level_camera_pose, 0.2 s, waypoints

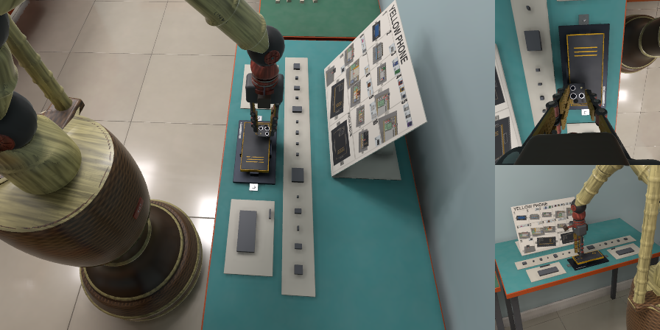R 22 765 572, 0 100 -2, -100 0 6, 33. Base. Camera 835, -3 86 50, 100 3 0
R505691393500600498400500506033 B500500500

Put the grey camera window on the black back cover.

R505692398499600498400500506027
